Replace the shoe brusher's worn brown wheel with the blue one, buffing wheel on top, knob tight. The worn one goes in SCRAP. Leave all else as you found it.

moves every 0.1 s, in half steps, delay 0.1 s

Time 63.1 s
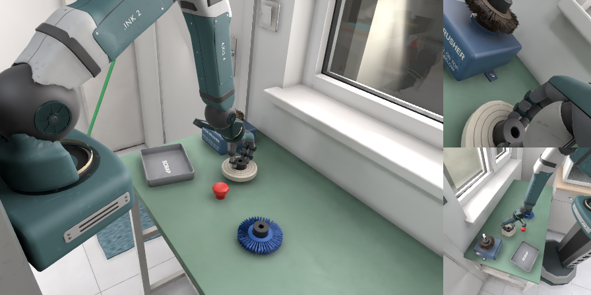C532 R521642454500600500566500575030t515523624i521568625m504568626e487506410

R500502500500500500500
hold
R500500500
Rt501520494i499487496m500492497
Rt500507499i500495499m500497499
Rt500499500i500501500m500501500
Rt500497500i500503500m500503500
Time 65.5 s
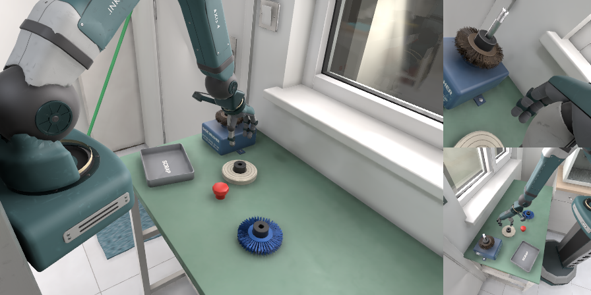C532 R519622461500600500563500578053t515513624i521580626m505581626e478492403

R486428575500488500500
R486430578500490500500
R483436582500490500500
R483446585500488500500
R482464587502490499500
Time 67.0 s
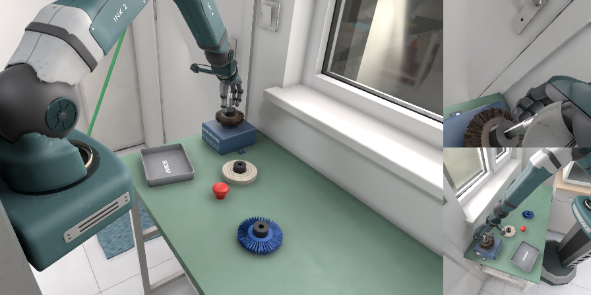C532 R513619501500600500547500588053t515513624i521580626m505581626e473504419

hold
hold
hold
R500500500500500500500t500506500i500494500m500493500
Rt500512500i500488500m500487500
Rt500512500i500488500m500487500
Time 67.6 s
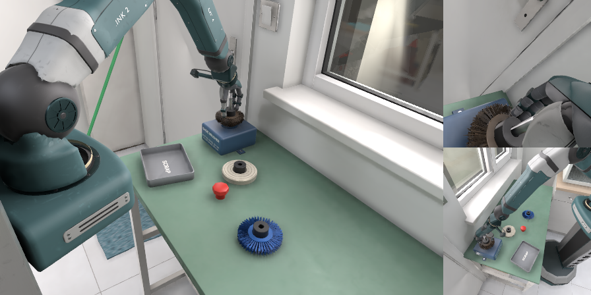C532 R513622501500600500547500588051t515514625i521579626m505580626e473506420

Rt500511500i500494500m500494500
Rt500499500m500498499
Rt501511497i500490497m500495497
Rt502524492i500482494m500490496
Rt503533488i499477492m500488496
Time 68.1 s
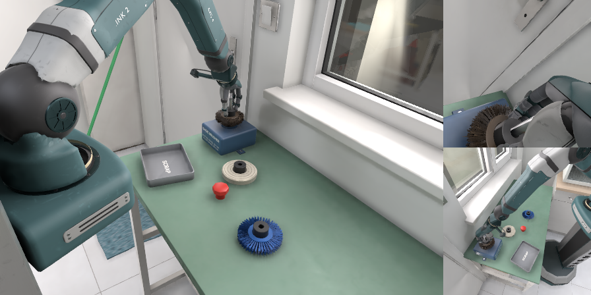C532 R513622501500600500547500588033t515522625i521570626m504570626e473506420

hold
R500496500i499477492m500487496
R500492500
R500478500
R500460500
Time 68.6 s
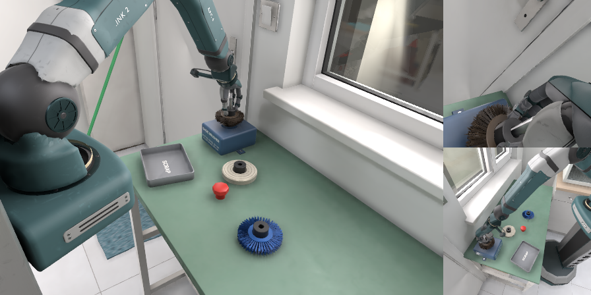C532 R513621501500600500547500588029t515524624i522568625m503568625e473505419

R499438498t503530489i498479493m501488496
R500422500t502529490m501489496
R500416500t502528491i498480494
R499416498
R497424495t502527491i498481494
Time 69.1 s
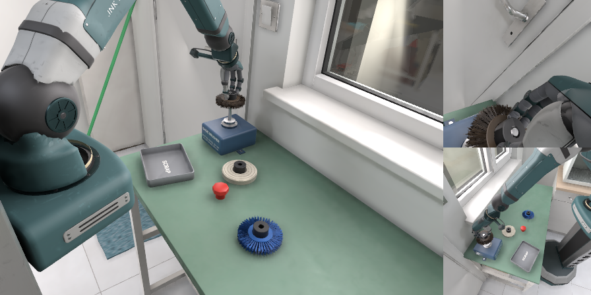C532 R513605501500600500547500588029t515524624i522568625m503568625e470496413

R492436491m501490496
R475460478498498501500
R458482463500496500500t502526492i499481494m501490497
R442508450500494500500
R433526444500492500500
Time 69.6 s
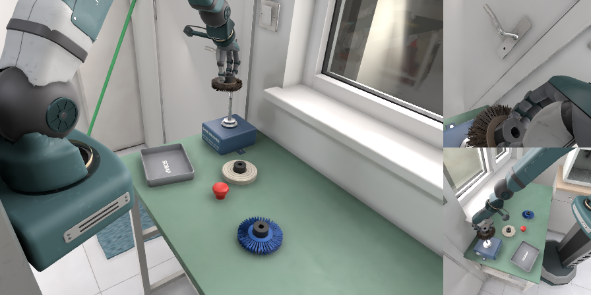C532 R506591495500600500546500589030t515524624i521568625m504568625e463484404

R434546443498492501500
R437560447498494501500
R439566450500494500500
R439568450500492500500
R439570450498492501500
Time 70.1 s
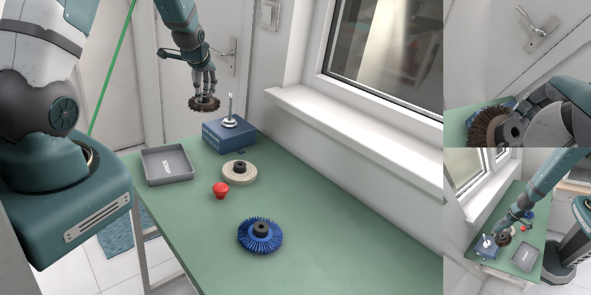C532 R490603481500600500540500592030t515524624i521568625m504568626e460482402

R440570449498492501500
R440570449498492501500
R440566452500490500500
R442564455500490500500
R448560456498492501500
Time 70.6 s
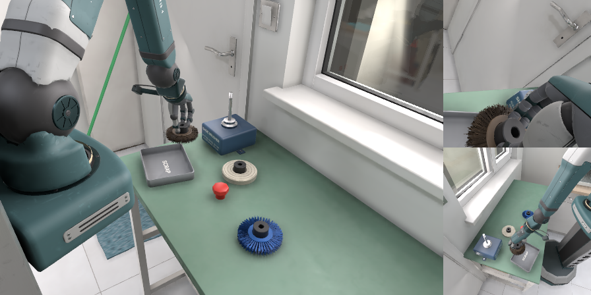C532 R474622467500600500532500595030t515524624i521568625m504568626e458487410

R459546465499494503500
R471530479501494502500
R485516489
hold
hold
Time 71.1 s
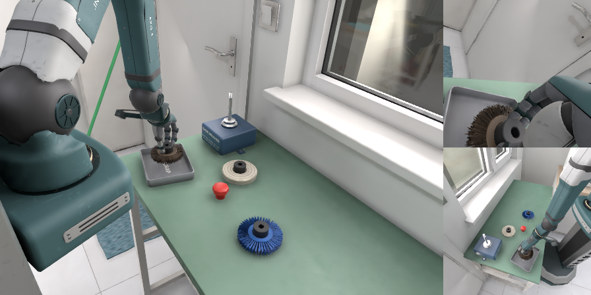C532 R465634459500600500527500596030t515524624i521568625m504568626e456494417

hold
R498512501500500500500t501526492i499482494
R500526500
R500536500
R500538500
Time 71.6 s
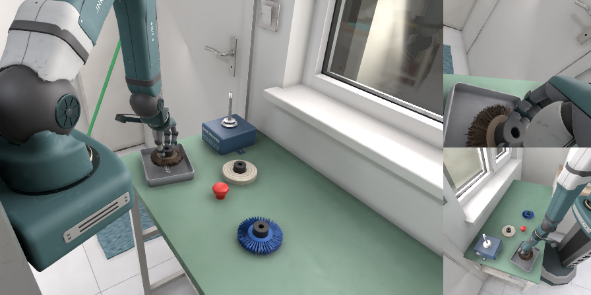C532 R464637460500600500527500596030t515523624i521568625m504568626e457496419

R500530500
R500520500
R500510500
hold
hold
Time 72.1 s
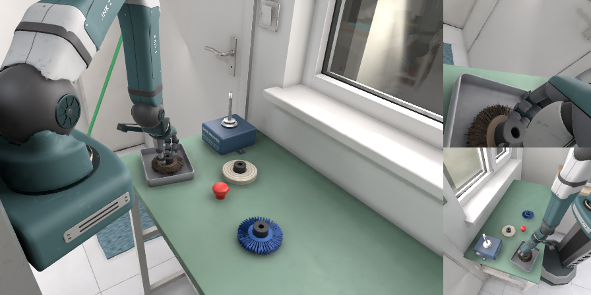C532 R464643460500600500527500596030t515523624i521568625m504568626e458503424

R501500497t501520494i499486496m501492497
Rt500507499i500495499m500497499
R500500500t500499500i500501500m500501500
Rt500497500i500503500m500503500
Rt500496500i500505500m500505500
Rt500490500i500513500m500513500
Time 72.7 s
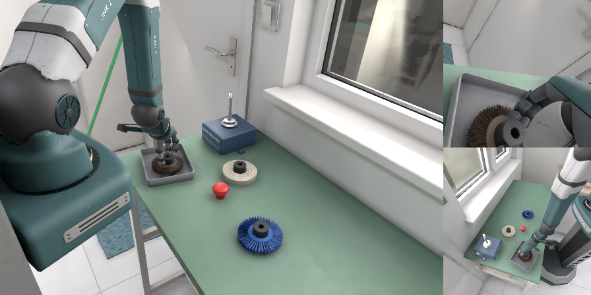C532 R464643460500600500527500596036t515520624i521571625m504571626e458503424

Rt500492500i500510500m500510500
Rt500496500i500505500
Rm500501500
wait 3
R500496500
R500480500
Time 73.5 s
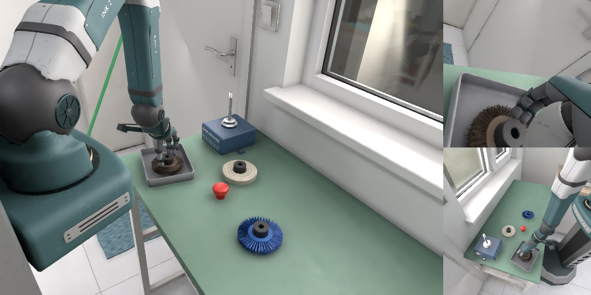C532 R464643460500600500527500596053t515513624i521580626m504581626e458503424

R503462498
R512440492500504500500
R526430485500508500500
R550448470500516500500
R571474458500522500500
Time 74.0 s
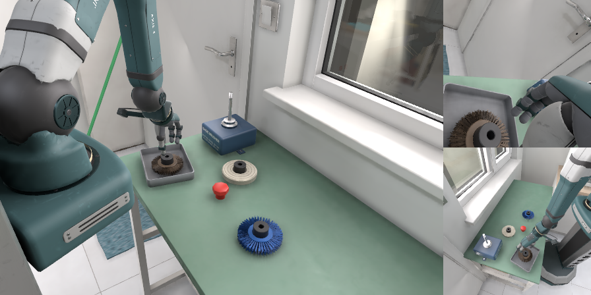C532 R468630457500600500531500595053t515513624i521580626m504581626e458492415

R585492451500526500500
R589498446500528500500
R589502439499528498500
R587504435499528498500
R583504431500530500500
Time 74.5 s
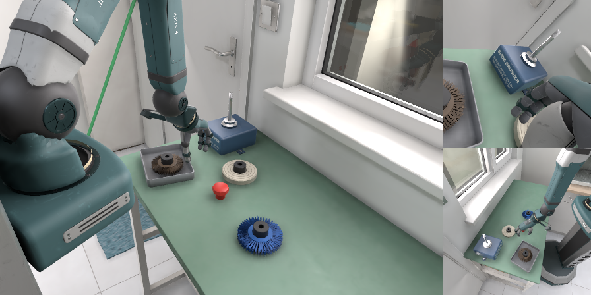C532 R490628443500600500554500584053t515513624i521580626m504581626e469489406

R580504426500530500500
R578504422499530498500
R575504419499530498500
R570506415499530498500
R567506410499530498500
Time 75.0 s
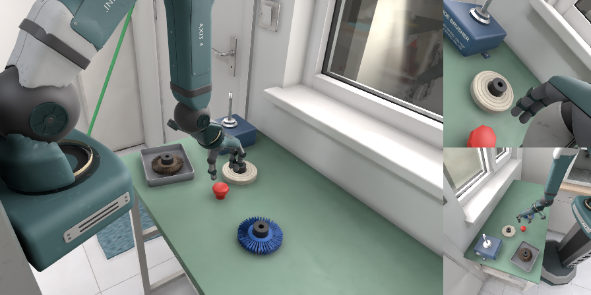C532 R512629421500600500577500563053t515513624i521580626m504581626e484489394

R560504408500532500500
R556504405500532500500
R550504410499528498500
R544504416497526499500
R534502433498520501500
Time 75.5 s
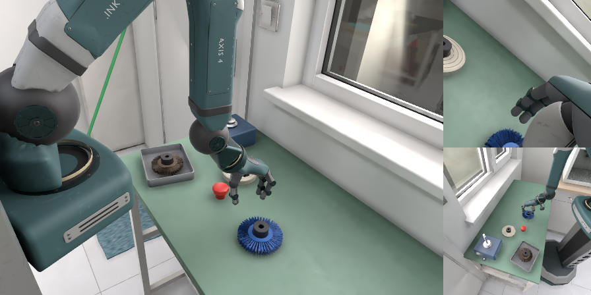C532 R524630400500600501591500542053t515513624i521580626m504581626e492490383

R522502451499514498500
R512500472499508498500
hold
hold
hold
